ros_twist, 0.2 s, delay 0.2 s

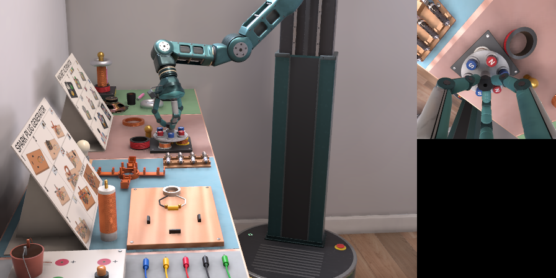R 411 -381 882, -1 0 -100, -77 -64 1, 22, tips 0 -22 151, 15 9 150, -16 9 150. Base. Camera 2236 277 1470, -91 -26 -31, -28 96 1

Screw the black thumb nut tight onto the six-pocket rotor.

twist: {linear: {x: 0.000, y: 0.001, z: 0.002}, angular: {x: 0.01, y: -0.01, z: -2.04}}
gripper: {position: 0.007}
thumb: {thumb_x: 0.000, thumb_y: 0.010, thumb_z: -0.008}
index: {index_x: -0.015, index_y: -0.010, index_z: -0.018}
middle: {middle_x: 0.017, middle_y: -0.010, middle_z: -0.017}
cmd_vel: {linear: {x: 0.000, y: 0.000}, angular: {z: 0.00}}
